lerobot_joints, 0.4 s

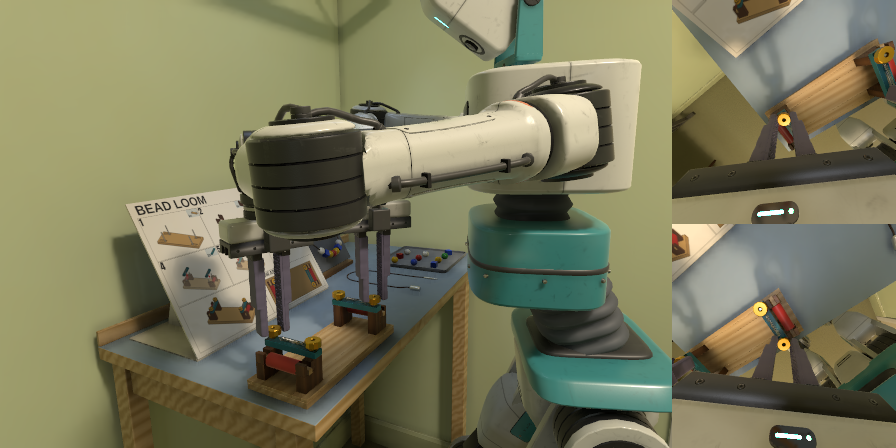R joints 98 6 -98 112 -86 80 163, 301 38 91, 0 0 -100, -85 -53 0, 24. L joints 82 47 -83 111 86 -93 -160, 427 198 91, 0 0 -100, -68 -73 0, 23. Torso joints 337. Base. Camera 165 774 358, 26 -95 -18, -97 -26 -4
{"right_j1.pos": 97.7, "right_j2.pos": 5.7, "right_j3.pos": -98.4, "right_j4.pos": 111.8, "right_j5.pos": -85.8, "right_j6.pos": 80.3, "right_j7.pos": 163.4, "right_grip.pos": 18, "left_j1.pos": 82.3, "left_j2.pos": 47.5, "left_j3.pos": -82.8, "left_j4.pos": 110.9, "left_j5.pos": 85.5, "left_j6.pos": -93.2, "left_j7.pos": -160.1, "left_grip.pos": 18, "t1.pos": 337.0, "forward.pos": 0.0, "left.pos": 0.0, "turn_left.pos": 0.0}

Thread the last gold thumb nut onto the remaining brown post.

{"right_j1.pos": 97.7, "right_j2.pos": 5.7, "right_j3.pos": -98.5, "right_j4.pos": 112.1, "right_j5.pos": -85.9, "right_j6.pos": 80.2, "right_j7.pos": 163.3, "right_grip.pos": 30, "left_j1.pos": 82.2, "left_j2.pos": 47.5, "left_j3.pos": -82.8, "left_j4.pos": 110.9, "left_j5.pos": 85.5, "left_j6.pos": -93.1, "left_j7.pos": -160.0, "left_grip.pos": 30, "t1.pos": 336.8, "forward.pos": -0.2, "left.pos": 0.0, "turn_left.pos": 0.0}
